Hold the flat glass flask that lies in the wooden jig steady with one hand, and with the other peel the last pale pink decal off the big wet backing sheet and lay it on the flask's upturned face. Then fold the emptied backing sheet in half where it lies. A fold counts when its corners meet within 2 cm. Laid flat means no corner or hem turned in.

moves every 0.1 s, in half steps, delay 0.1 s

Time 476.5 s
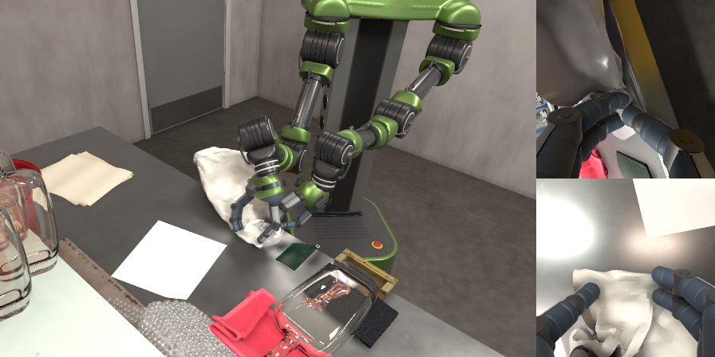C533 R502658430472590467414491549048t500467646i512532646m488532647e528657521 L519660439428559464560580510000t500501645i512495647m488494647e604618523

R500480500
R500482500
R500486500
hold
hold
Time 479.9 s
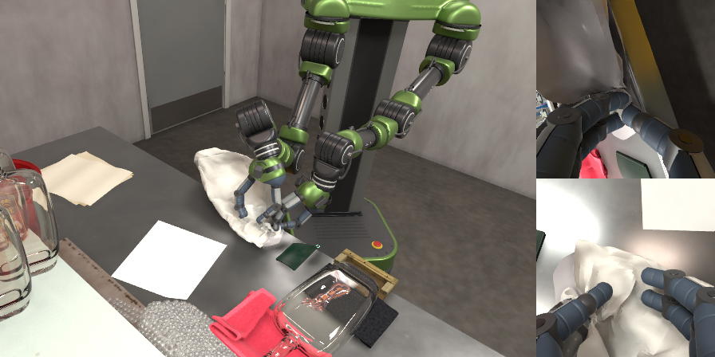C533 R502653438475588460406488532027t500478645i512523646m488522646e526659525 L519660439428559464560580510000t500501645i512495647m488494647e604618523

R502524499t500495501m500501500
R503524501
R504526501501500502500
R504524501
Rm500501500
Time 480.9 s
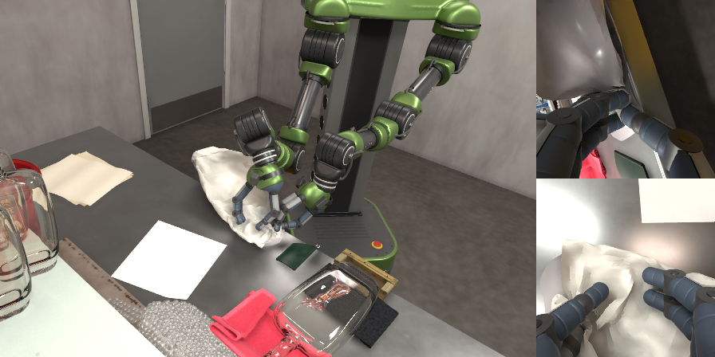C533 R502657437476589461407490535031t500476645i512524647m488524646e527660526 L519660439427558464559580510000t500500644i512495647m488494647e605620524

Rt500503500i500495500m500495500
Rt500504501i500495500
Rt500504501i500495500m500495500
Rt500504500i500494500m500495500
Rt500505500i500495500m500495500
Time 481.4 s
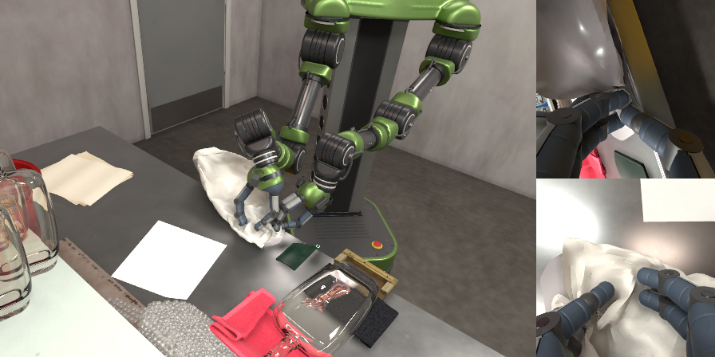C533 R502657437475589461407489535020t500481646i512518647m488519646e527660526 L519660439427558464559580510000t500500644i512495647m488494647e605620524

R504506501t500505500i500494500m500495500
Rt500504500i500494500m500495500
Rt500504500i500494500m500495500
Rt500505501i500494500m500494500
Rt500504500i500494499m500493499
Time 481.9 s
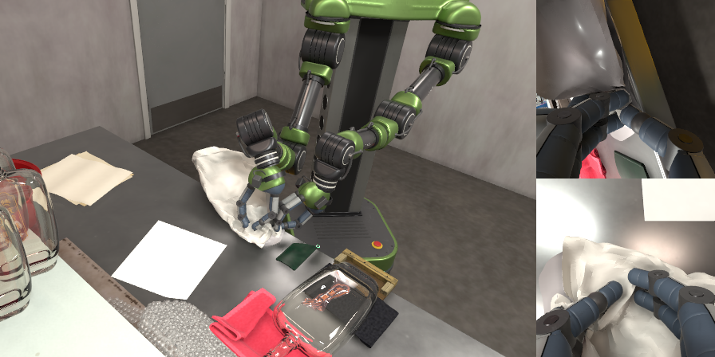C533 R502658437474588461407488534006t500489645i512510647m488515647e528660526 L519660439428559464559580510000t500500644i512495647m488494647e604619523

Rt500505500i500494500m500492499
Rt500506500i500494500m500494499
Rt500506500i500494500m500497499
Rt500503499i500497499m500495498
Rt500507496i500493496m500489496
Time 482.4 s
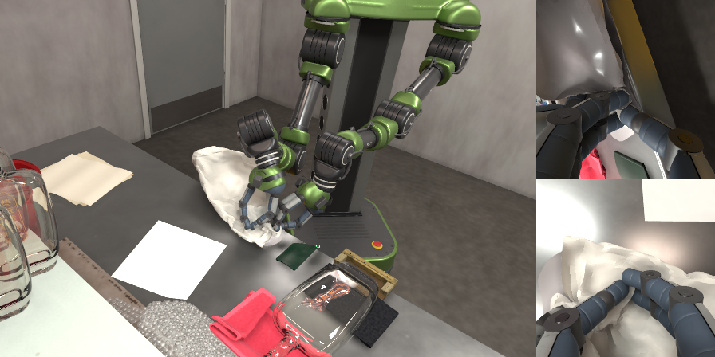C533 R502658437473588461407487534000t500495647i512505648m488513648e528660526 L519660439428559464560580510000t500500644i512495647m488494647e604619523

Rt500511494i500489495m500485495
Rt500514493i500488494m500483494
Rt500512494m500485494
hold
hold
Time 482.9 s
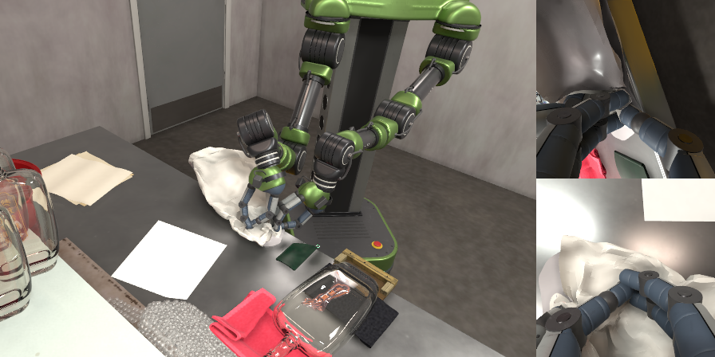C533 R502658437473588461407487534000t500498644i512503647m488509648e528660526 L519660439428559464560580510000t500500644i512495647m488494647e604619523

hold
hold
hold
hold
hold
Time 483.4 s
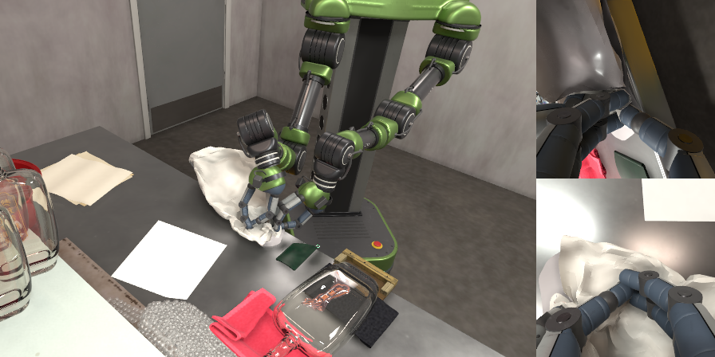C533 R502658437473588461407487534000t500498644i512503647m488509648e528660526 L519661439428559464560580510000t500500644i512495647m488494647e604619523

hold
hold
hold
R499496498
R499492496
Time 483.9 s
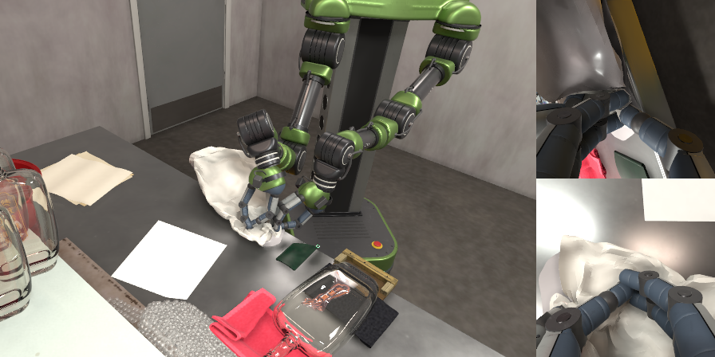C533 R502658437473588461407487534000t500498644i512503647m488509648e528660526 L519660439428559464560580510000t500500644i512495647m488494647e604619523

R497488497
R496486495
R494486496
R494486496
hold
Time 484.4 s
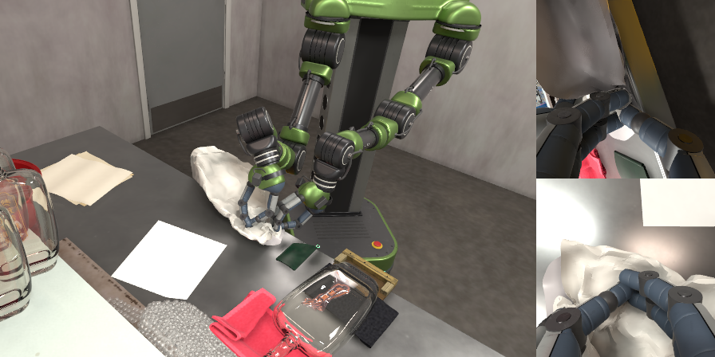C533 R502656437473588461407487534000t500498644i512503647m488508647e527659525 L519660439428559464560580510000t500500644i512495647m488494647e604619523

R497492499
hold
hold
hold
hold
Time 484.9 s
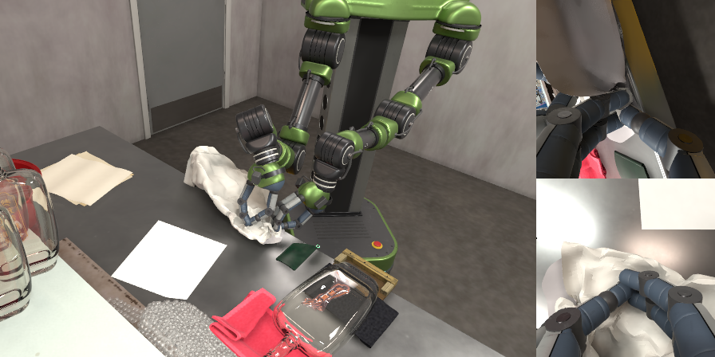C533 R502655436473588461407487534000t500498644i512503647m488508647e527659524 L519661439428559464560579510000t500500644i512495647m488494647e604619524

hold
hold
hold
hold
hold
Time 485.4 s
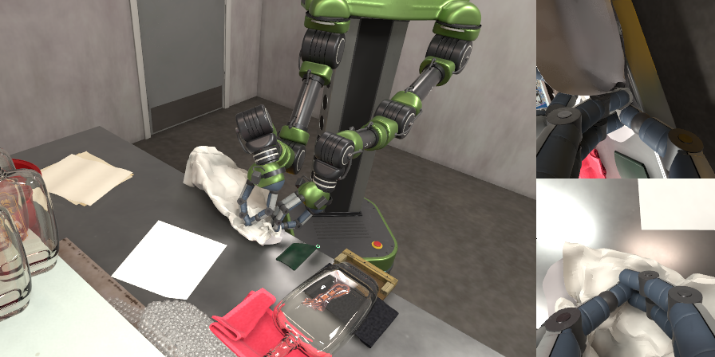C533 R502655436473588461407487534000t500498644i512503647m488508647e527659524 L519661439428559464560579510000t500500644i512495647m488494647e604619524

hold
R497500497502500499500
R496498493
R492496490503500497500
R492496490503500497500
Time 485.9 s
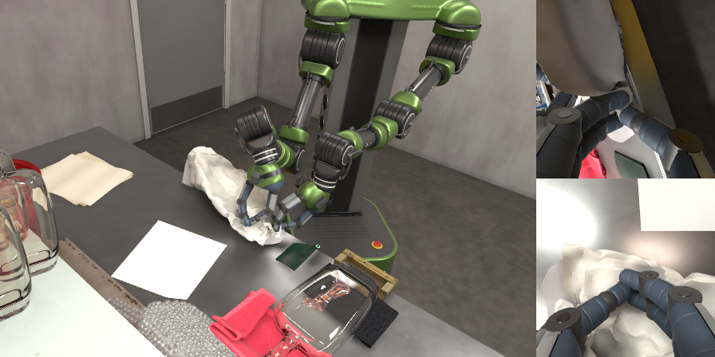C533 R501655436474588461407487534000t500498644i512503647m488508647e527658524 L519661439428559464560579510000t500500644i512495647m488494647e604619523

R490496489503500497500
R490496489
R493496492502502499500
hold
hold
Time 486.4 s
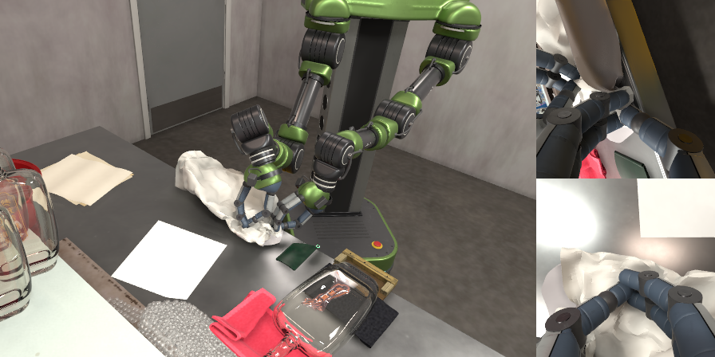C533 R500654434475590463407488534000t500498644i512503647m488508647e525656522 L519661439428559464560579510000t500500644i512495647m488494647e604619523

hold
hold
hold
hold
hold
hold
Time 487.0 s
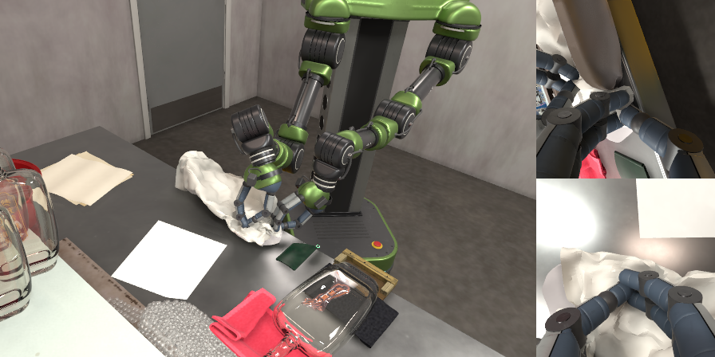C533 R500654434475590464407488534000t500498644i512503647m488508647e525656521 L519661439428559464560579510000t500499644i512495647m488494647e604619523

hold
hold
R496500499 L498520501
R493500498 L498522501
R489500497
R488500495
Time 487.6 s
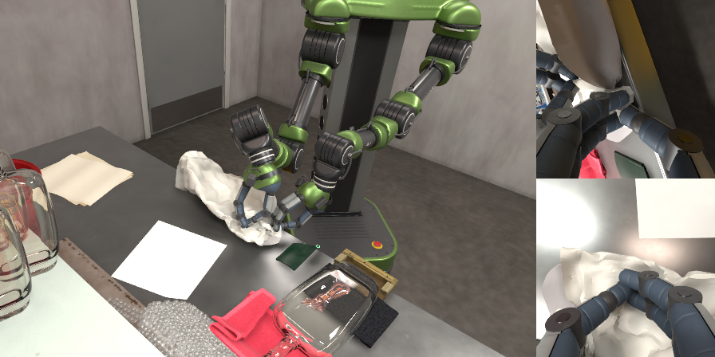C533 R499654434475590463407488534000t500498644i512503647m488508647e525656521 L519661439428559464560579510000t500499644i512495647m488493647e604619523

R489502497
R489502497
hold
hold
hold
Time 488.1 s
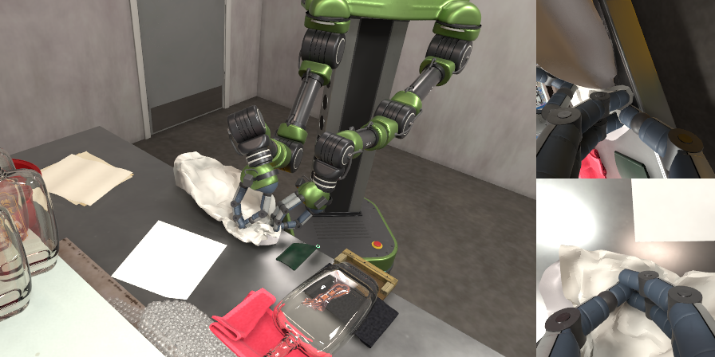C533 R498654433475590464407488534000t500498645i512503646m488507647e524655521 L519661439428559464560579510000t500499644i512495647m488493647e604619523

hold
hold
hold
hold
hold
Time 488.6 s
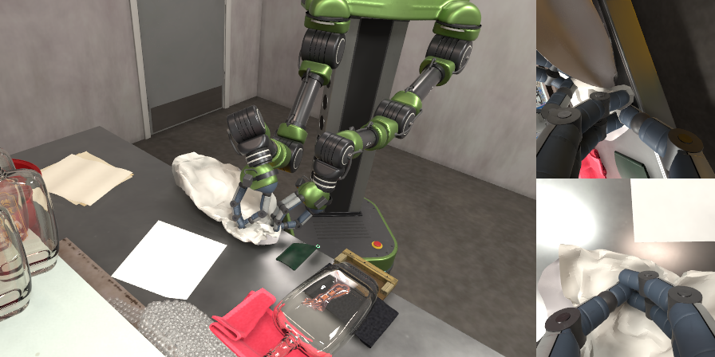C533 R498654433475590463407488534000t500498645i512503646m488507647e524655521 L519661439428559464560579510000t500499644i512495647m488493647e604619523

hold
hold
L498520501
Rt500514492i500487493m500486493 L499512503t500482489i500520490m500521490
R501498502t500515492i500486493 L499504504t500483490i500519491m500520491
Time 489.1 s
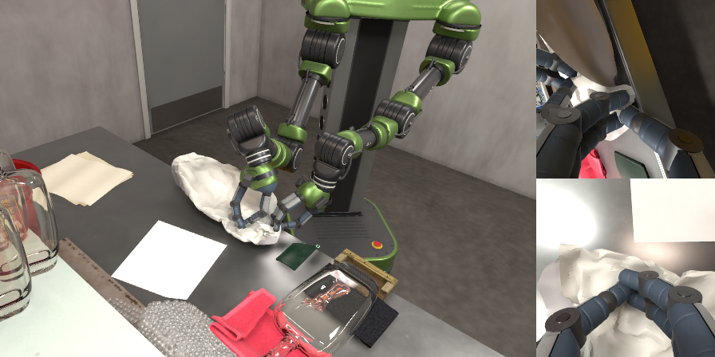C533 R498654433475590463407488534000t500498645i512503646m488507647e524655521 L519661439428559464560579510000t500499644i512495647m488493647e604619523

R503498503 L499494504t500484490i500518491m500519491
R506496504 L502486506t500484491i500518492
R508496506498498501500 L504480505496502508500t500485491i500517492m500518492
R510496505 L506474506493502511500t500487493i500515493m500516493
R511496507 L509474508489502516500
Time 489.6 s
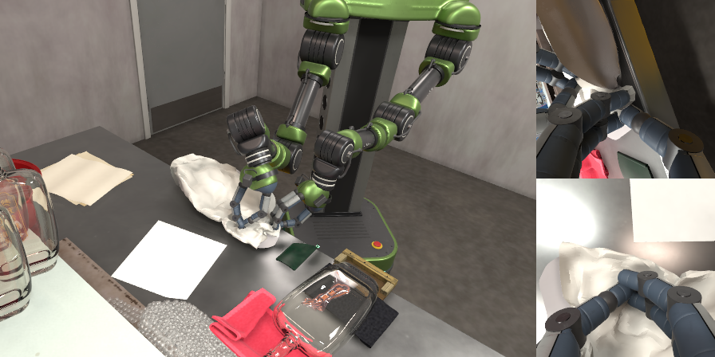C533 R498654433475590463407488534000t500498644i512502646m488507647e524655521 L519659439427558464559580509000t500500644i512495647m488494647e604621524

R511498507498500501500 L508476510487502519500
R511500509499502503500 L508482512486502521500
R513500513497504503500 L508484512484502522500t500486492
R516502516 L510490511484502522500m500516493
R517502520496504501500 L510492511484502522500t500485492i500515493
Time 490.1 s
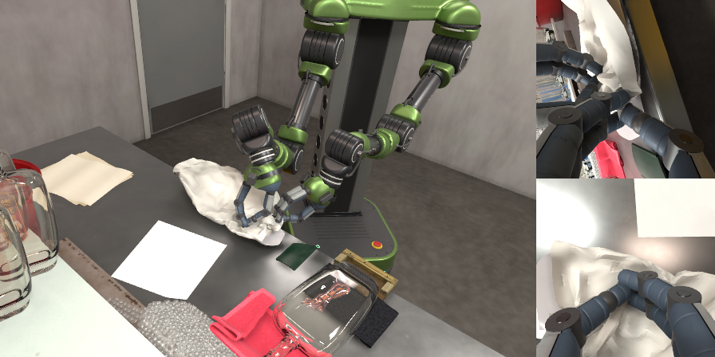C533 R500654434474589462407487534000t500498644i512502646m488507647e526657522 L520655441421547461550587502000t500501644i512495647m488494648e609632528

R517502520498504501500 L511496513485502520500i500516492m500517492
R517502520498504501500 L511496513485502520500
R517502520499504503500 L511498513487502519500
R516500518497504503500 L513498513487502519500
R513500515
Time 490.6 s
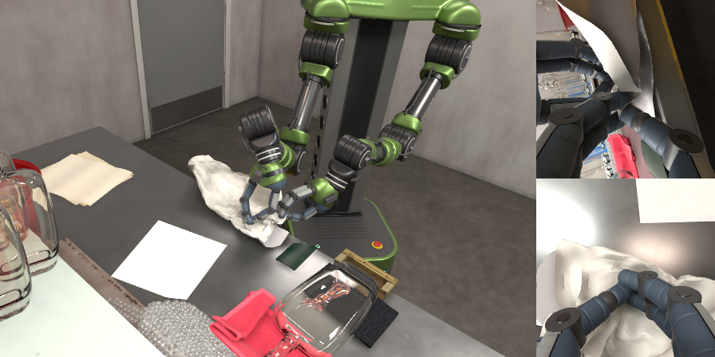C533 R503655438472588461408487537000t500498644i512502646m488507647e528660526 L522654443414530458536593492000t500501645i512496647m488494648e615643533

R509500508498502501500 L506498506494500508500
hold
hold
R501498502
hold
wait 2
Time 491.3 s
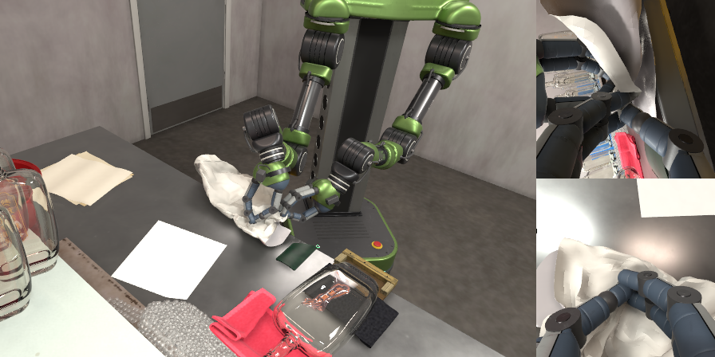C533 R504655439471587461409487539000t500498644i512502646m488507647e529661527 L523654444413524457532594489000t500501645i512496647m488494648e617647535

R501496504
hold
hold
R503496503
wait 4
R501498504498494501500 L504498505500498500500
R503498503496490501500 L507500508499496503500
R501500504495486504500 L508500512499494503500
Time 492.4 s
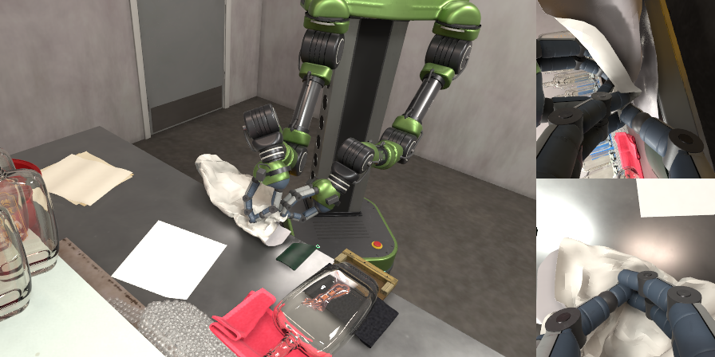C533 R504655439471587461408487538000t500498644i512502646m488507647e529661527 L523654444413524457532594489000t500501645i512496647m488494648e617647535

R503500503495484504500 L511500513499492503500
R502500506495482504500 L511500515499492503500
R504500505494482502500 L511498513499492503500
R501498504494482502500 L509500514499492503500
R501498504494484502500 L511500513499492503500
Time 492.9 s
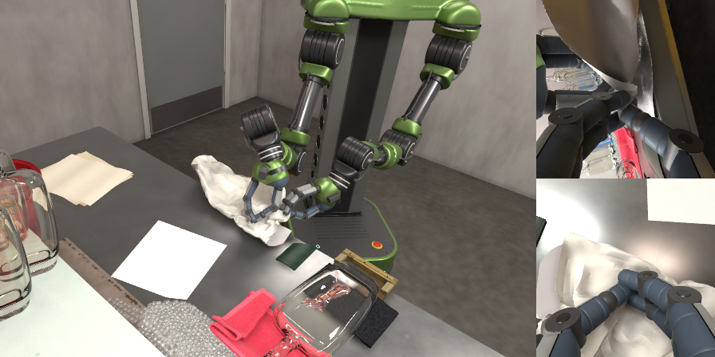C533 R505655440474585455405486528000t500498644i512502646m488507647e529662529 L525654446415523453531595490000t500501645i512496647m488494648e618650539

R501498504495484504500 L511500513499492503500
R501500504495484504500 L511500513497492503500
R501500504495488504500 L508500512
R501500502
hold
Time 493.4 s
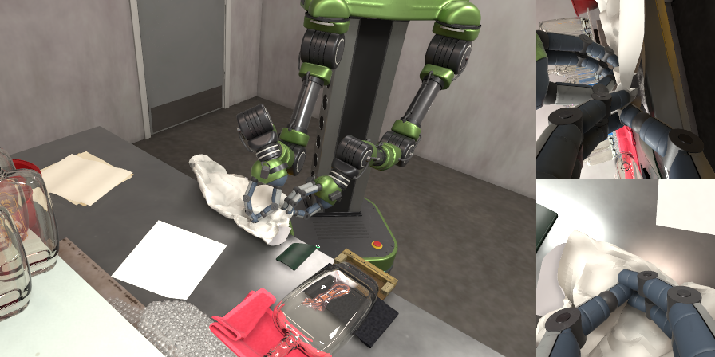C533 R505655440478583449403485518000t500498644i512502646m488507647e528663530 L526654448417521448530595490000t500501645i512496647m488494648e620654542

L503498501500500500500
hold
R501498502500500500500
R501498502
L505496503
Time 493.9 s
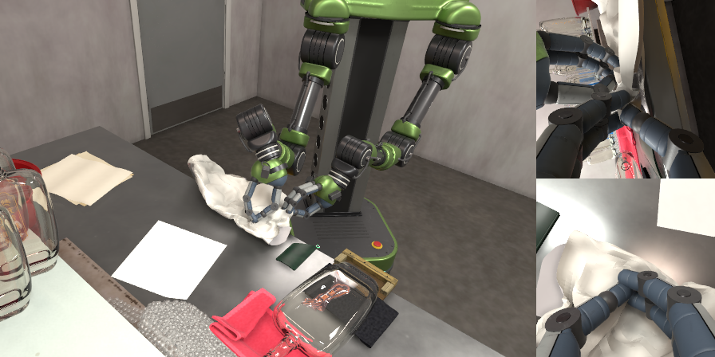C533 R505655440478583448403485517000t500498644i512502646m488507647e528663531 L526654448417521448530595490000t500501645i512496647m488494648e619654542

hold
hold
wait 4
R500504500t500513493i500488495m500487494
R499508498t500497499i500504500m500502499
Rt500473504i500527503m500524502
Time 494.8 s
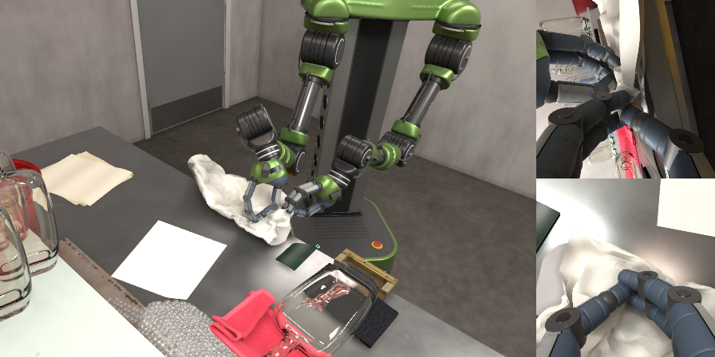C533 R505655440478583448403485517000t500498644i512502646m488507647e528663531 L526654448417521448530595490000t500501645i512496647m488494648e620654542

R498504501t500452502i500549500m500540501
Rt500453501m500540500
Rt500460495i500529498m500537496 L501498502
Rt500472494i500513498m500530494 L501498502
Rt500481494m500523494
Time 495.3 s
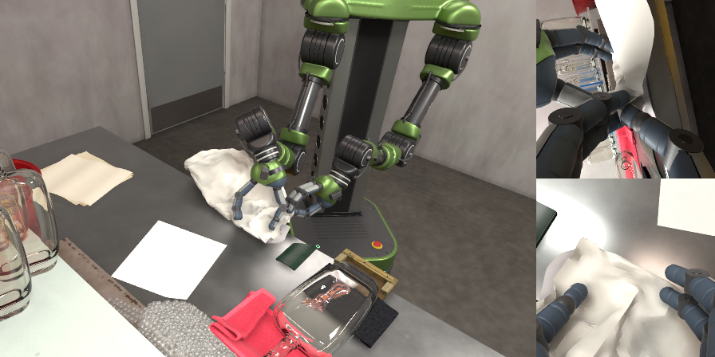C533 R504656440478583448403485517070t500455647i512545648m488540648e528663531 L527654448417521448530595490000t500501645i512496647m488494648e620654542

R503498501t500501500m500503499
Rt500507503i500499500m500494503
Rt500515504i500495500m500486504
Rt500518503i500490500m500484503
Rt500517501i500489500m500485501
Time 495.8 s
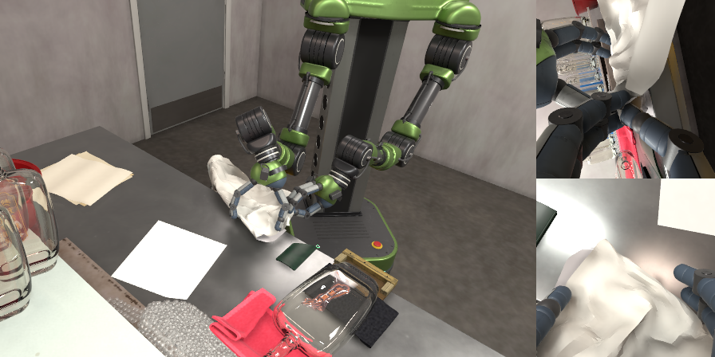C533 R504657440478583448403485517099t500440644i512552647m488559645e528663531 L527654448417521448530595490000t500501645i512496647m488494648e620654542

R501496502t500498500i500505500m500501500
R500490500501504496500
R499482498499506492500
R497476497500510487500
R496474495500512487500
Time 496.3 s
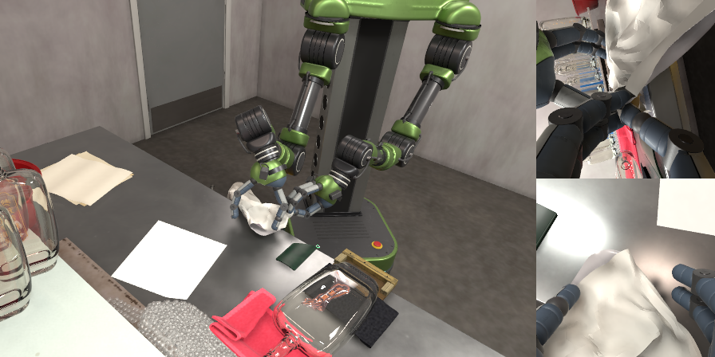C533 R504656440479583449403487518088t500447646i512552647m488552647e528663530 L527654448417521448530595490000t500501645i512496647m488494648e620654542

R492478490503516489500
R493482485505520490500
R492488482508522493500
R491492480509522495500
R491496478509522495500
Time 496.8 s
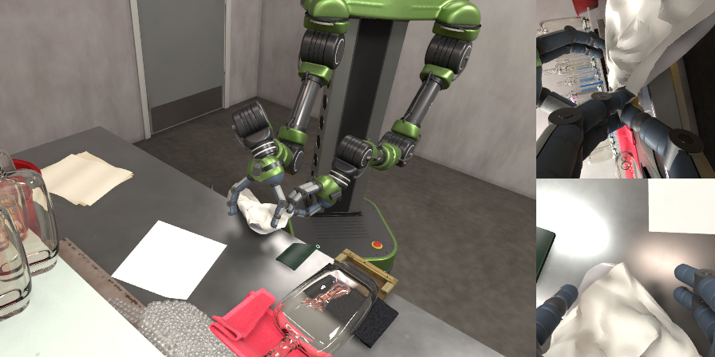C533 R503652437480586453405494529090t500446646i512553647m488553647e526660527 L527654448417521448530595490000t500501645i512496647m488494648e620654542

R491496480507520496500
R494496487506514498500
R498498494
hold
hold
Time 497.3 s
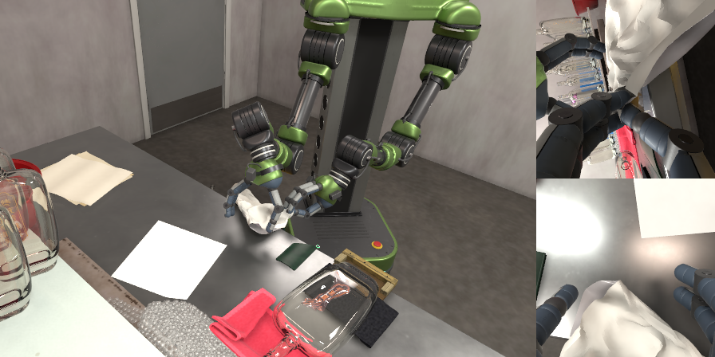C533 R501652434477589460409494540090t500446646i512553647m488553647e525657523 L527654448417521448530595490000t500501645i512496647m488494648e620654542

hold
hold
hold
R503484501504512499500t500508500i500492500m500493500
R504474501506522498500t500511500i500489500m500489500
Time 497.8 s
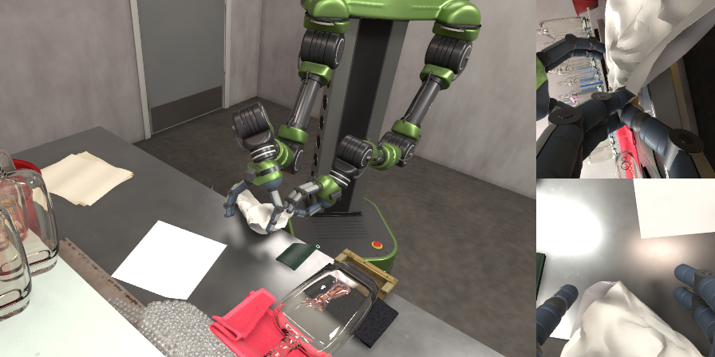C533 R501652434477589461409494540090t500446646i512553647m488553647e525657523 L527654448417521448530595490000t500501645i512496647m488494648e620654542

R508466499510532497500t500511500i500489500m500489500
R511472501510534499500t500511500i500488500m500489500
R513480500512536498500t500511500i500488500m500488500
R511488501512538498500t500512500i500488500m500488500
R513494500512540498500t500512500i500488500m500488500
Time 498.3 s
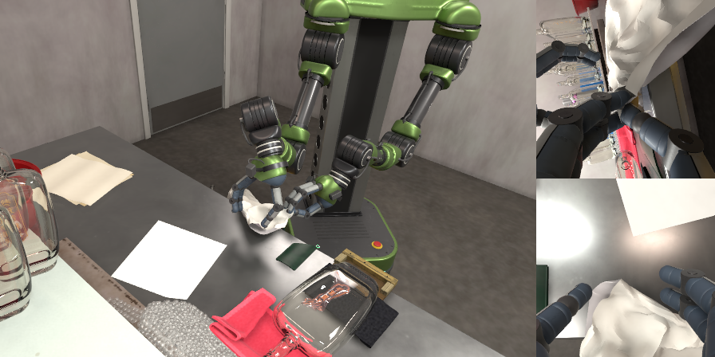C533 R502648434472591469416493555063t500459646i512539647m488540647e527654518 L527654448417521448530595490000t500501645i512496647m488494648e620654542

R511494501513540500500t500513500i500488500m500487500
R509496501509530501500t500503499i500498499m500498499
R506496500504516501500t500508497i500494498m500493498
R503498501t500502500i500498500m500498500
Rt500508498i500494499m500493499
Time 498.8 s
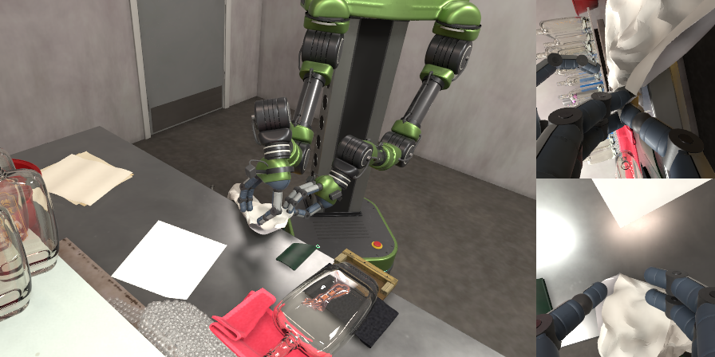C533 R504647434467593485433488573033t500475645i512525646m488525646e530652515 L527654448417521448530595490000t500501645i512496648m488494648e620654542

Rt500512497i500491498m500491498
Rt500499500i500500501m500500501
Rt500503500i500497500m500497500
Rt500494503i500502502m500502502
Rt500497502
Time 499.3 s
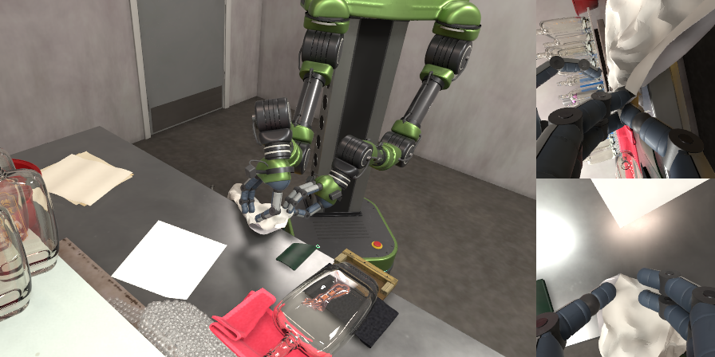C533 R504647434467593485433488574021t500482644i512520646m488519646e530652515 L527654448417521448530595490000t500501645i512496648m488494648e620654542

hold
Rm500501500
hold
R501502504
R501512504
R501520504
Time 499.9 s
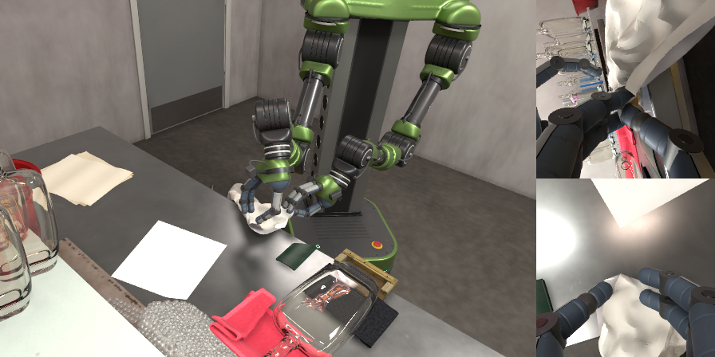C533 R504647434467593485433488574024t500479646i512520647m488520647e530652515 L527654448417521448530595490000t500501645i512495648m488494648e620654542

R501526504
R501526504
R502526506
R501524504
R501524504
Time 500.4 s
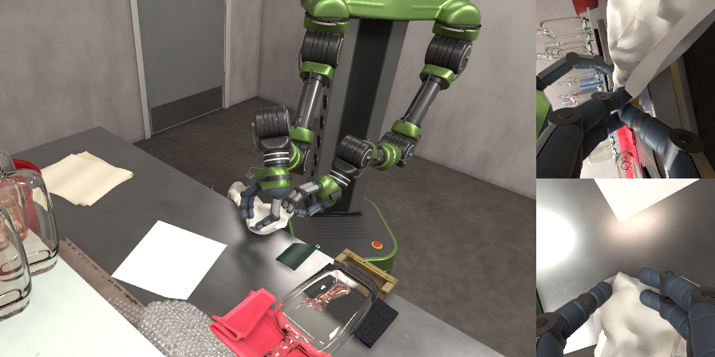C533 R504653434467593485433488574024t500479646i512520647m488520647e531654517 L527654448417521448530595490000t500501645i512495648m488494648e620654542

R501520502
R501518502
R501516502
R501516502
R501516502
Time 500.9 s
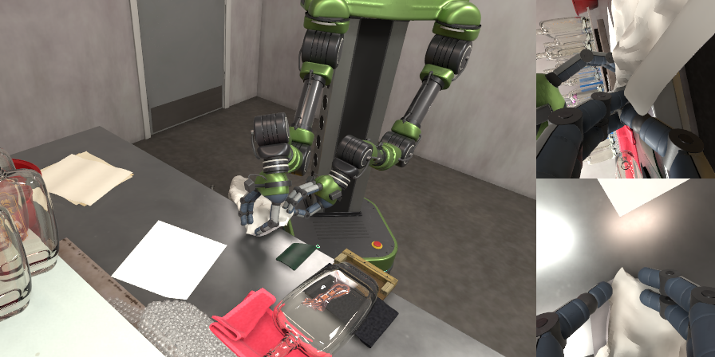C533 R504657434467593485433488574024t500479646i512520647m488520647e531656519 L527654448417521448530595490000t500501645i512495648m488494648e620654542

R501516502
R501512502
Rm500499500
R501508502
hold
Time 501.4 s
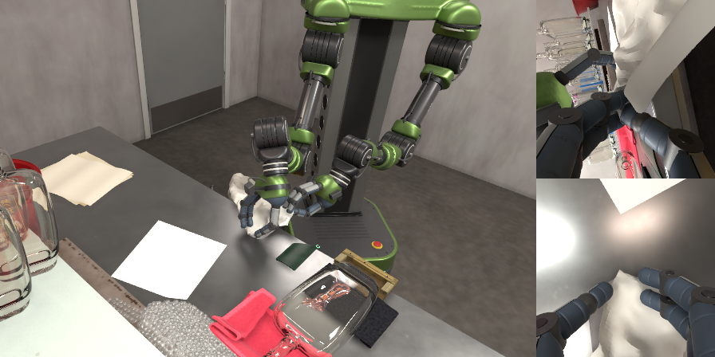C533 R504659434467593485433489574024t500480645i512520647m488521647e532657521 L527654448417521448530595490000t500501645i512495648m488494648e620654542

hold
hold
Rt500498501
Rm500498499
hold
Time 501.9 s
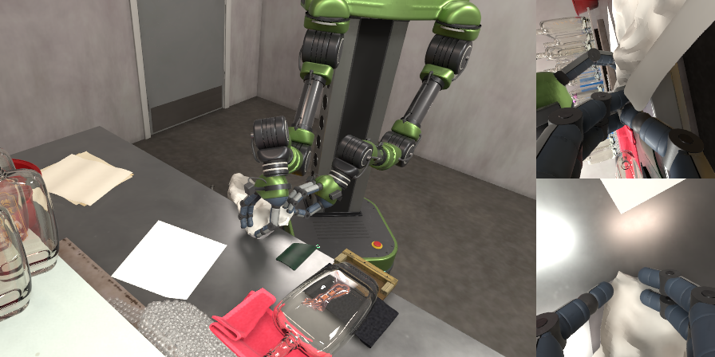C533 R504659434467593484433489574023t500480645i512520647m488521647e532657521 L527654448417521448530595490000t500501645i512495648m488494648e620654542

hold
Rt500497501
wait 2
R501506504501494502500 L497498503
R503506503501488504500 L493498504500502500500
R506506504499482504500 L489498506
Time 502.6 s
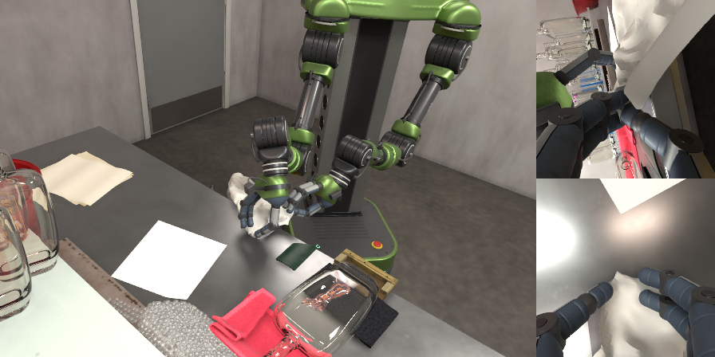C533 R504659434467593484433489573023t500480645i512520647m488519646e532657521 L527654448417521448530595490000t500501645i512495648m488494648e620654542

R506506506499480504500t500497502 L490498508
R506506506499480504500m500500501 L490498508500502500500
R506508506499480504500t500496502 L490498508
R506508506499480504500 L489498506500502500500
R506508506499480504500 L489500506500504500500
